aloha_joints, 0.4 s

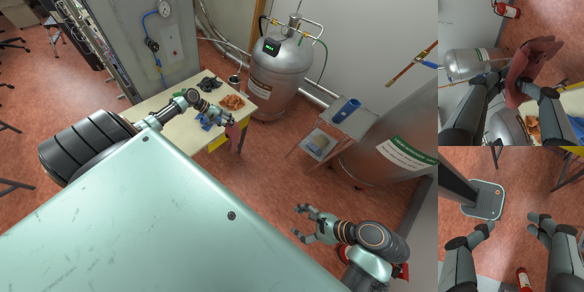R joints -12 7 126 34 -112 -1, 321 -155 955, -4 42 -90, 96 25 7, 55, tips 0 -36 145, 12 35 147, -12 36 147. L joints -1 42 91 90 -66 -71, 503 306 976, 40 -69 -60, -30 52 -80, 2, tips 0 12 145, 12 -7 149, -12 -7 148. Torso joints 835. Base. Head 40 60. Camera 102 45 1580, 38 32 -87, 64 -77 0
[-0.026, 0.728, 1.591, 1.577, -1.144, -1.236, 0.01, 0.000, 0.012, 0.145, 0.012, -0.007, 0.149, -0.012, -0.007, 0.148, -0.217, 0.114, 2.208, 0.601, -1.957, -0.009, 0.43, 0.000, -0.036, 0.145, 0.012, 0.035, 0.147, -0.012, 0.036, 0.147, 0.835, 0.000, 0.000, 0.000, 0.699, 1.046]

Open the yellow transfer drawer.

[-0.025, 0.727, 1.591, 1.577, -1.144, -1.236, 0.00, 0.000, -0.014, 0.131, 0.012, 0.017, 0.136, -0.012, 0.014, 0.136, -0.217, 0.115, 2.207, 0.603, -1.956, -0.009, 0.44, 0.000, -0.036, 0.145, 0.012, 0.036, 0.147, -0.012, 0.035, 0.147, 0.835, 0.019, -0.038, 0.157, 0.698, 1.046]
